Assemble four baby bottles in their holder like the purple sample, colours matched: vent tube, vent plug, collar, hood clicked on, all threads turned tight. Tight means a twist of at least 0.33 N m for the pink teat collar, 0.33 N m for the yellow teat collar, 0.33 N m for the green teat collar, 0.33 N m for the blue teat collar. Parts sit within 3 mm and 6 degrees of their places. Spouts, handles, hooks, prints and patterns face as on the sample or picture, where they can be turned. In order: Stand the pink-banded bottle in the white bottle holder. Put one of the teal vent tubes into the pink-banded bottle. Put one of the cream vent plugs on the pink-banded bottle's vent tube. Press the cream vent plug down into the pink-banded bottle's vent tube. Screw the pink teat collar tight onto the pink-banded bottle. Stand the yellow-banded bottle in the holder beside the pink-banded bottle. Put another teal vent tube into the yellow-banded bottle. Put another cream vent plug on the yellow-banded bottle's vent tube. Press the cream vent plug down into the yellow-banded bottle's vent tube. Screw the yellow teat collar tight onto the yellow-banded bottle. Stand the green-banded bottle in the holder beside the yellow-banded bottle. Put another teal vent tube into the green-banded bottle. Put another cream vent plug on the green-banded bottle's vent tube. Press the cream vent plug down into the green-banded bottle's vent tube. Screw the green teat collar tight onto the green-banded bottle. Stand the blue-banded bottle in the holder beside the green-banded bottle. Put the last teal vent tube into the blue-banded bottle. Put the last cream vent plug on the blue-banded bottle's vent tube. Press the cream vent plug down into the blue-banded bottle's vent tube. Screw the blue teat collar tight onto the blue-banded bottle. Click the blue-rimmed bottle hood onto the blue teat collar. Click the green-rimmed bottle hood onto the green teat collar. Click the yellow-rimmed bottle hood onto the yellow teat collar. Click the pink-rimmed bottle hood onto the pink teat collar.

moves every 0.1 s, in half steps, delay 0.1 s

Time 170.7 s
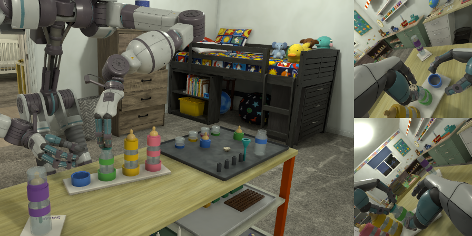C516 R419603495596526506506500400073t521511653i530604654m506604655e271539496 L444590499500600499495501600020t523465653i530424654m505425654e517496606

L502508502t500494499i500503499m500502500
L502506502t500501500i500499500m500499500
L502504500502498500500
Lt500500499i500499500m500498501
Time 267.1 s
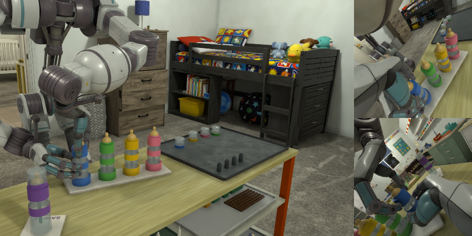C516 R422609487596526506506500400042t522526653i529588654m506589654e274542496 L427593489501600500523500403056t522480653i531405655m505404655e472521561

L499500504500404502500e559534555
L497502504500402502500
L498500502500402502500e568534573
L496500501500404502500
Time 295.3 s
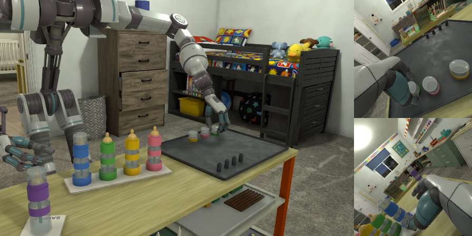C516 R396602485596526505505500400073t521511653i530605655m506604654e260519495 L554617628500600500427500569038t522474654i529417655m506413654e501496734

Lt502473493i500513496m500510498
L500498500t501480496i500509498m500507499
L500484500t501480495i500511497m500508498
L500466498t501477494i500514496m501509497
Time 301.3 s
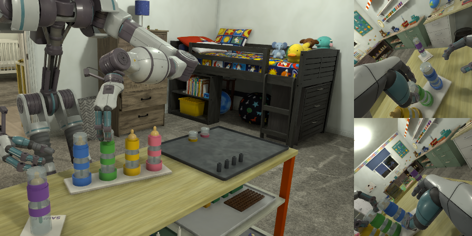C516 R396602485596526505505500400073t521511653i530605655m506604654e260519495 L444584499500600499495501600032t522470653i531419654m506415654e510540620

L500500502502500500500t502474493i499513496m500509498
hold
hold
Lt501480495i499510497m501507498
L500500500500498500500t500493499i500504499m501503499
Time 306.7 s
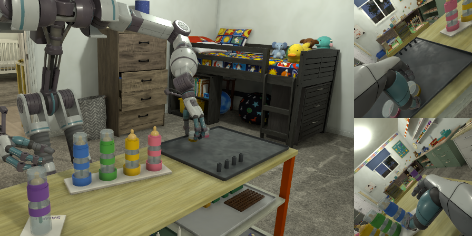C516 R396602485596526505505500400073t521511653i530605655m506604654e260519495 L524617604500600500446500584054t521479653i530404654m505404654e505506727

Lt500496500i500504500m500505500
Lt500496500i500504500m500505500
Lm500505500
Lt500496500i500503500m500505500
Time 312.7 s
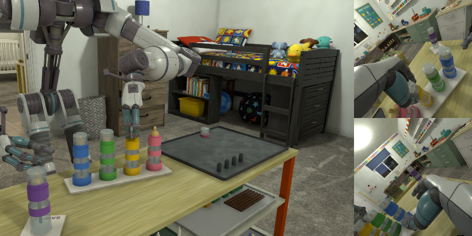C516 R396602486596526505505500400073t521511653i530605655m506604654e260519495 L463584509500600499481501598032t522471653i530420654m506416653e515538637

L500498502
L500498502
hold
Lt503470491i499520493m501509497
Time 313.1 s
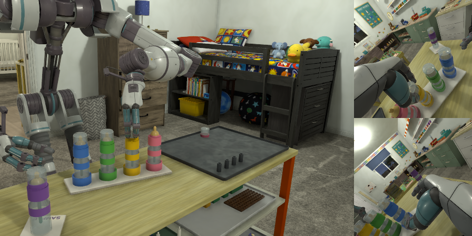C516 R396602485596526505505500400073t521511653i530605655m506604654e260519495 L463584510500600499481501598032t521471653i530420655m506416654e515538637

Lt502474493i499517495m501508498
hold
L500500500502500500500t502480495i500513496m500506498
Lt500493499i500505499m500502499
L500500500t500501500i500500499m500500499
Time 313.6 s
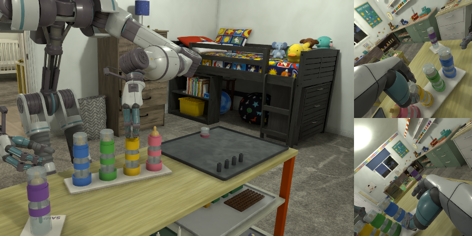C516 R396602485596526505505500400073t521511653i530605655m506604654e260519495 L463584510500600500481500598034t521471653i530420655m506415654e515538637

L500500500500498500500i500499500
Lm500499500
L500500500500498500500t500500499i500499500m500499500
L500498500t500502500i499497500m500497501
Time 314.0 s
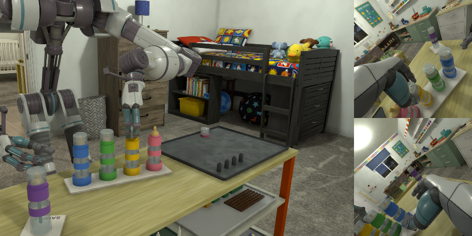C516 R396602485596526505505500400073t521511653i530605655m506604654e260519495 L463584510500600500480500598037t521473653i530418655m506414654e515538637

L500484500t500505500i499491500m500493501
L502464500t500507500i499487500m500490500
L505440505t500507500i500488500m500490500e515466494
L510426516500498500500m500494500e520458503
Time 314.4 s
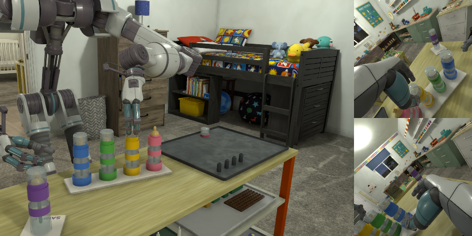C516 R396602485596526505505500400073t521511653i530605655m506604654e260519495 L464579510500600500480500598052t521479653i529407655m505406654e516536636

L526428540500494500500t500502500m500499500e524458532
L545446565502492500500e525464566
L559470581502490500500e523472592
L562492588502488502500e515480603
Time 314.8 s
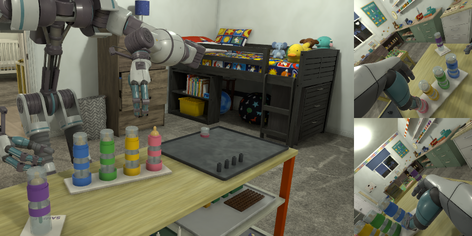C516 R396602485597526505505500400073t521511653i530605655m506604654e260519495 L470565520501600500476500597058t521482653i530403655m505403654e521528643

L562512588502488502500e510486611
L560522588500488500500e502486611
L558530585500488500500e496486611
L560532586500486500500e490482608
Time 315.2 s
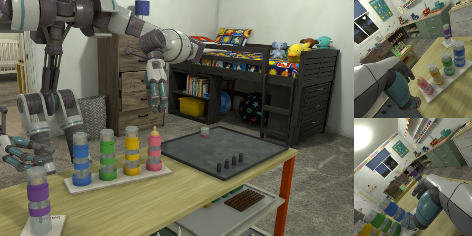C516 R396602485596526505505500400073t521511653i530605655m506604654e260519495 L485569541500600499466501594058t521482653i530403655m506403654e522524672

L558536585502486500500e487478603
L559538583502488500500e483476601
L559540583500488500500e480474598
L557542583500488500500e478470596
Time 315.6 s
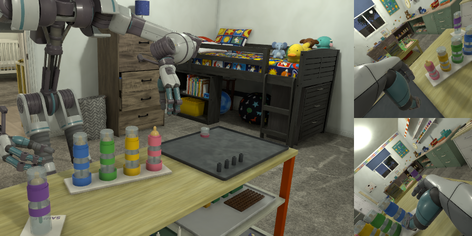C516 R396602485596526505505500400073t521511653i530605655m506604654e260519495 L497577559500600500457500590058t521482653i530403655m506403654e519519694

L557538583500488500500
L559536583500488498500
L558538585502488500500
L558538585502488500500
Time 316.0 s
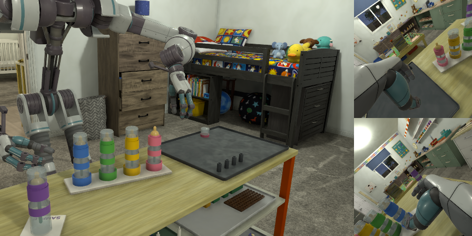C516 R396602485596526505505500400073t521511653i530605655m506604654e260519495 L508584574500600500450500587058t521482653i530403655m506403654e514513709

L559538583500486500500
L559538583500486500500
L559538583500488500500
L556538585500488498500
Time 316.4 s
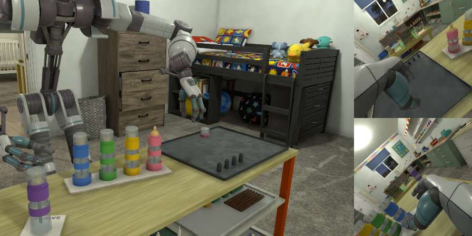C516 R396602485596526505505500400073t521511653i530605655m506604654e260519495 L522593594500600500441500581058t521482653i530403655m506403654e506502726

L556538585500488498500
L557536583500488500500
L557536579502490500500
L550534572502492500500
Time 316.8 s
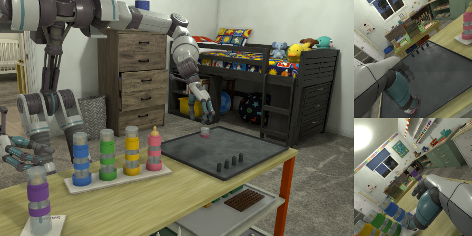C516 R396602485596526505505500400073t521511653i530605655m506604654e260519495 L534601612500600500435500576058t521482653i530403655m506403654e501494734

L539524554500494500500
L525516538
L514508518
hold
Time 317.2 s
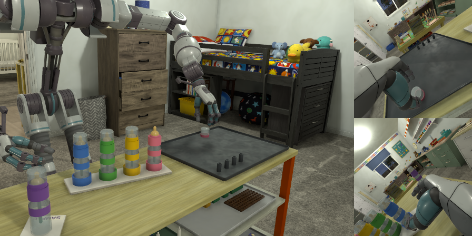C516 R396602485596526505505500400073t521511653i530605655m506604654e260519495 L540604620500600500433500574058t521482653i530403655m506403654e499491737

hold
L498500500
L498502500
L500514500
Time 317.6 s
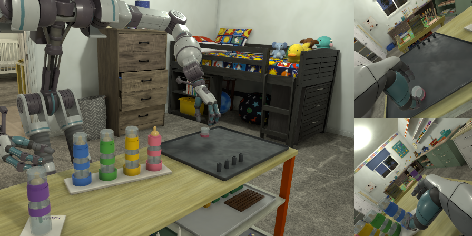C516 R396602485596526505505500400073t521511653i530605655m506604654e260519495 L540605621500600500433500574058t521482653i530403655m506403654e499491737

L500528498
L500542498
L500548500
L500542500
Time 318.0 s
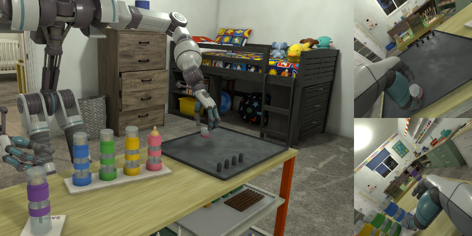C516 R396602485596526505505500400073t521511653i530605655m506604654e260519495 L540613620500600500433500574058t521482653i530403655m506403654e501496735

L500530500
L498516500
hold
hold
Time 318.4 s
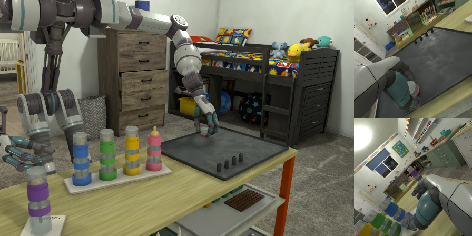C516 R396602485596526505505500400073t521511653i530605655m506604654e260519495 L540617620500600500433500574058t521482653i530403655m506403654e501498734

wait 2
Lt500496500i500504500m500503500
Lt500494500i500505500m500505500
Li500505500
Lt500496500i500506500m500505500
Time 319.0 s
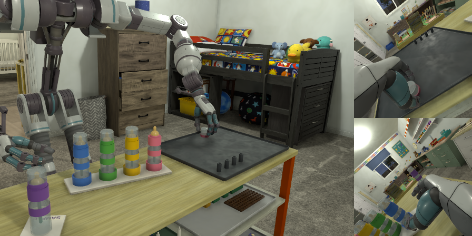C516 R396602485596526505505500400073t521511653i530605655m506604654e260519495 L540617620500600500433500574049t521477653i530407655m506407654e501498734

Lt500496500i500506500m500505500
Li500506500m500505500
Lt500497500i500506500m500505500
Lt500496500i500506500m500505500
